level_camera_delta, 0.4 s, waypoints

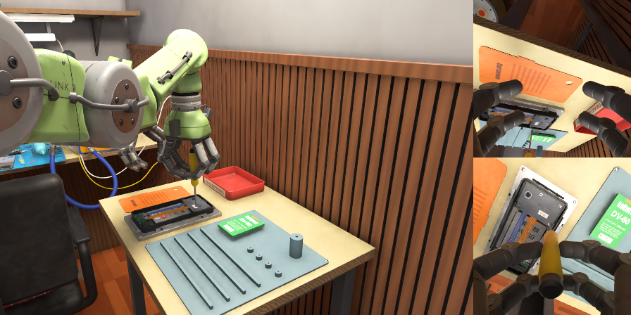R -101 288 685, 0 100 0, 90 0 -43, 11, tips 18 -14 130, 18 13 130, -18 6 129, -18 -6 129. L -225 323 862, 34 90 -26, 60 0 80, 60, tips 19 38 139, 18 -38 138, -18 -38 138, -18 38 138. Base. Camera 1218, 0 34 94, 100 0 0

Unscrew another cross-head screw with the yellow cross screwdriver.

R494500516500602500489t500508496i500486492m500489494r500511494 L500500500500500501501t500500500i500500500m500500500 B501500500
